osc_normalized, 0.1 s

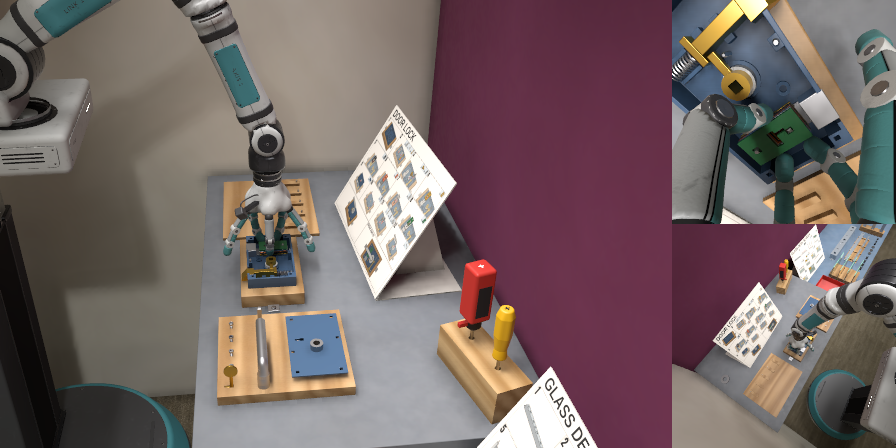R 534 -26 879, -1 -2 -100, 4 100 -2, 40, tips 0 -30 147, 91 -30 145, 16 21 147, -15 22 146, -90 -30 145. Base. Camera 452 -1350 1713, 15 85 -51, 99 -16 2

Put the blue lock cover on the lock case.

[0.000, 0.004, 0.039, 0.000, 0.000, 0.000, 0.48, 0.000, 0.010, -0.001, 0.000, 0.000, 0.000, 0.000, 0.000, 0.000, 0.000, 0.000, 0.000, 0.000, 0.000, 0.000, 0.000, 0.000, 0.000]
